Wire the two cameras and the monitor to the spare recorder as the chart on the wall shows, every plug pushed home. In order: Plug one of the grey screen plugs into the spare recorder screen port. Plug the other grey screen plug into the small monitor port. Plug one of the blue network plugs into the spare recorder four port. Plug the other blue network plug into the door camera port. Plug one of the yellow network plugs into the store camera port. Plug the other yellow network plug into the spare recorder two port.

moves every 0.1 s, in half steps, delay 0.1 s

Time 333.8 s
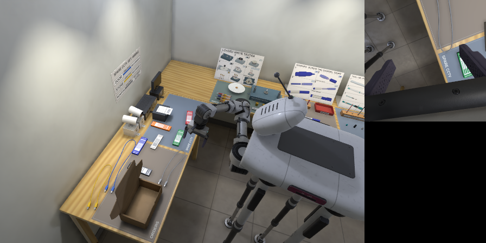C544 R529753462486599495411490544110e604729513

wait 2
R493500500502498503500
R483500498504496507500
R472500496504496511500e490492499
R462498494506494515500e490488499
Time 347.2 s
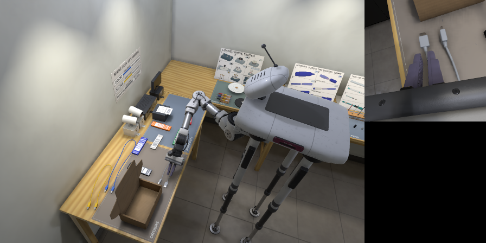C544 R495808440473570435408500539010e541749561

hold
hold
R495504487501500497517
R489508474500498496500
R486510469499498494500
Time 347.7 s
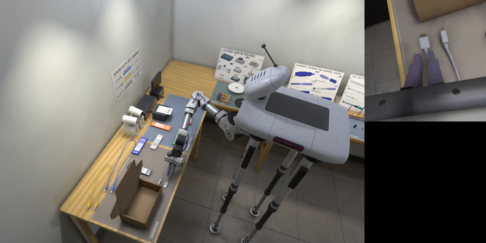C544 R494809438474571435408501539010e540750560

R488510472499498494500
R489510477499498494500
R490510478499498494500
R491510480
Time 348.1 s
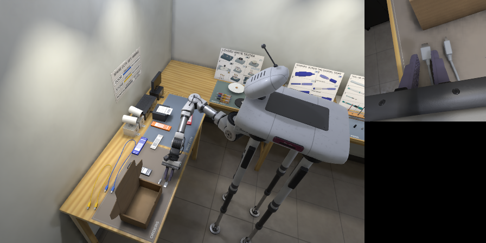C544 R492811432478571433407506537027e533751555

R493512483500500496500
R498518489
R500524496
R502520499
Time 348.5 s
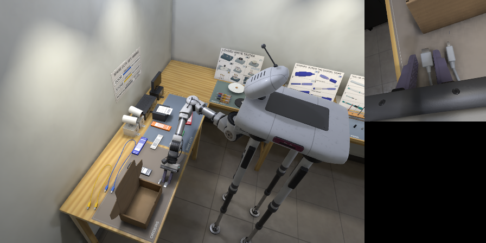C544 R491814429480572433407509537027e530754552

R500512500
hold
R500502500
R502500499500500500473
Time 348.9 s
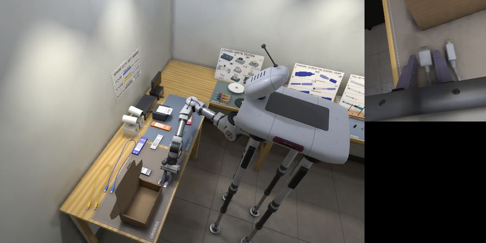C544 R491817429480572433407509537027e530756552

hold
R500500500
hold
hold
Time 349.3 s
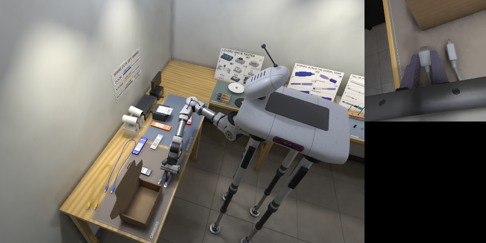C544 R491817429480572433407509537019e530756552

hold
R500472507
R498440520501504502500
R494420545502512503500
R491412572502518503500e561434545
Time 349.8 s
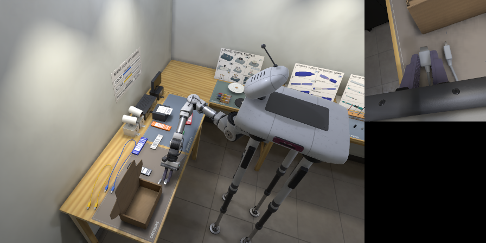C544 R490808432478572434408508539019e531752554

R489410588503520505500
R489412592505522504500
R491422600504524502500
R495436611504526502500
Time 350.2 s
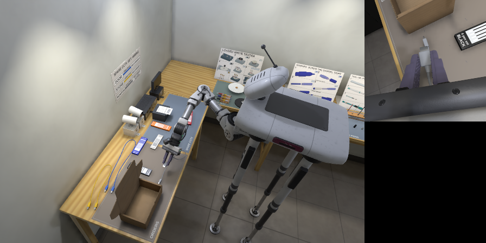C544 R488790451466573441415503553019e547738564

R501452620502530503500
R504464623501532502500
R506472626503532501500
R508480629503532501500
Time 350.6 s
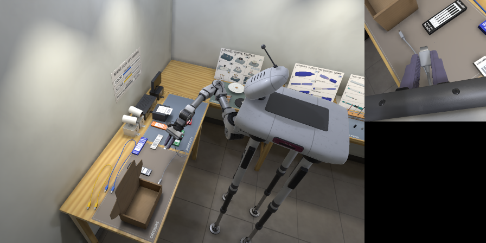C544 R488780473454573449427501569019e572732573

R510486628500534500500
R511490630500534500500
R513494629502534499500
R514498631502534499500
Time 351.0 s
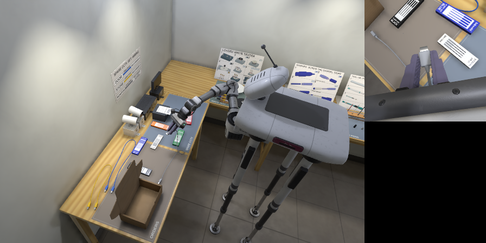C544 R491777505441573465449500586019e597733576

R514502631502534499500
R515504630500534500500
R517504629500534500500
R517502629500534500500
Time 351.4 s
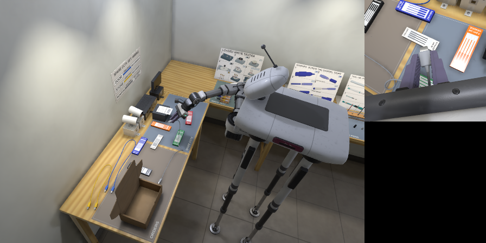C544 R494777533435573481472501596019e616735574

R515504630502534499500
R515506630502534499500e539494487
R515512625502532499500e529496490
R516516623501530502500e523502491
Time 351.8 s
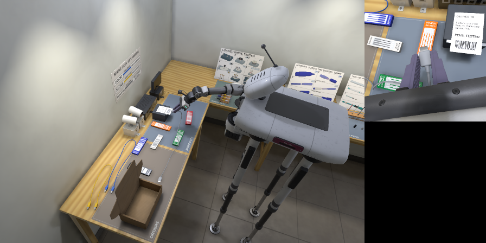C544 R498778560432574497497501600019e627736571

R516524618500528500500e516510495
R514532615502526499500
R512542609502524499500
R513550601500520500500
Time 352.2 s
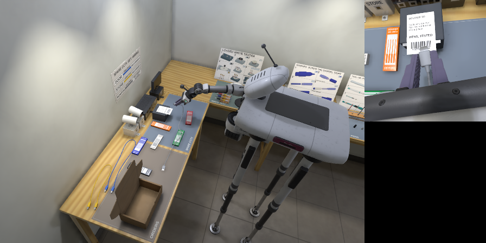C544 R501784586433574511517500599019e630738570

R506556594501516502500
R498560587503514501500
R475558572502512499500
R452550556500510500500
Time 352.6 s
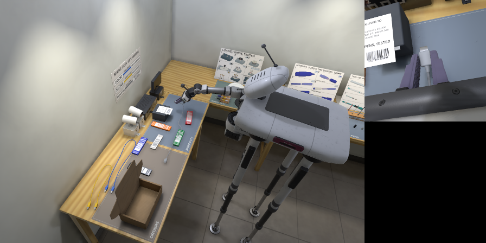C544 R502796606435573519528500596019e628745572

R431536533
R421524516
R421516507
R424514505
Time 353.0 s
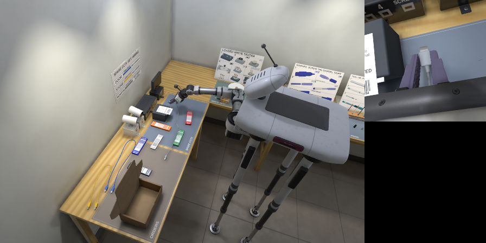C544 R487804612435573521531501595019e613750576

R426512504
R433510504
R446506503
R462504502
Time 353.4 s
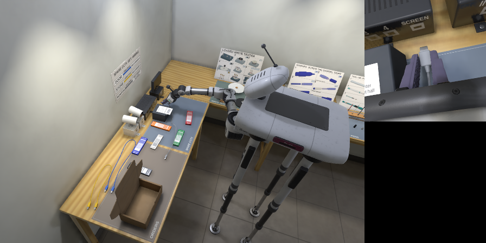C544 R472807614435574521531501595019e598753579

R479502500
R493502500
hold
R500500500498500501500
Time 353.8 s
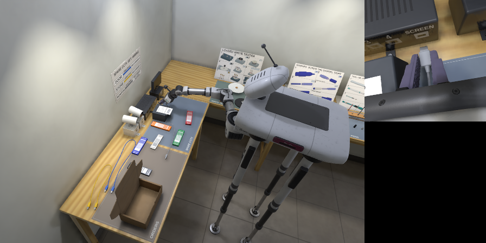C544 R469807614435573521531500595019e593753579

hold
hold
R482504506502500499500
R468506509503500501500
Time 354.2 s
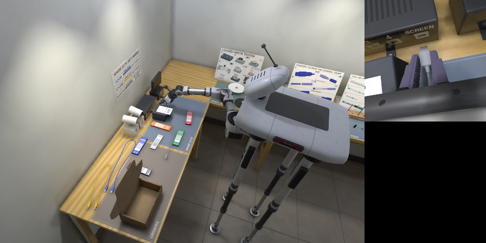C544 R468807614435573521531501595019e593754579

R470506508503500501500
R483502507
R490498503
R490498503
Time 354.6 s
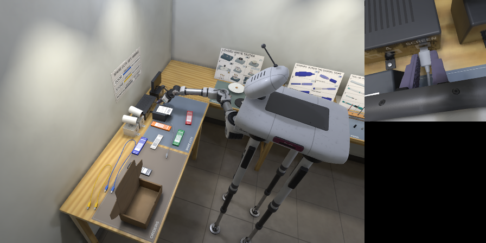C544 R463808616435573521531500595019e587755578

R490500503
R489498504
R484498505
R481498507
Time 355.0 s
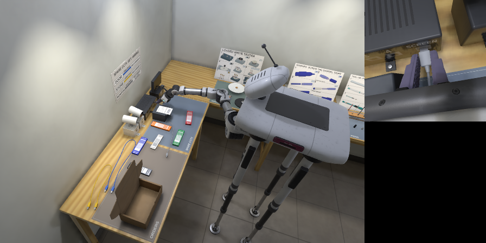C544 R462808616436574521531500595019e585755578

R481498507
R481498507
R490498503
R495498503
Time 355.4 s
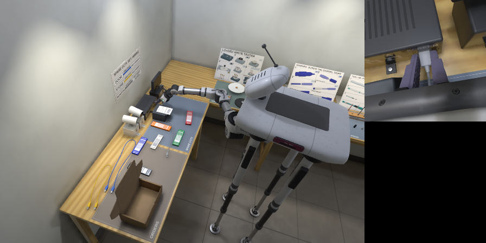C544 R460808617436574521531500595019e583755578

R500498500
R503498498
R503498498
hold
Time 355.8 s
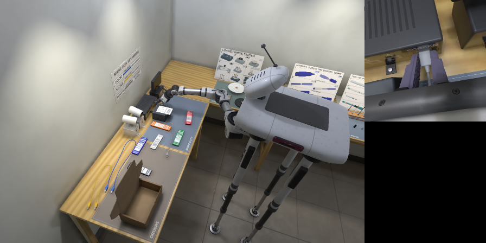C544 R461808617435573522532500595019e584755578

R503498498
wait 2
R500498500
R496498500499500498510
R494498501
hold
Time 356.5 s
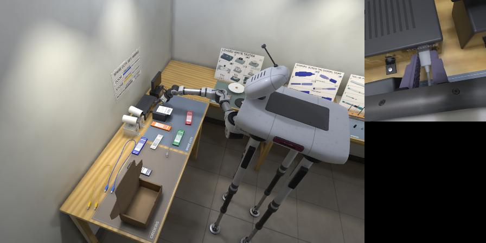C544 R461808617436573521532500595019e584755578

R497498502501500502500
hold
R498502501
R503498498
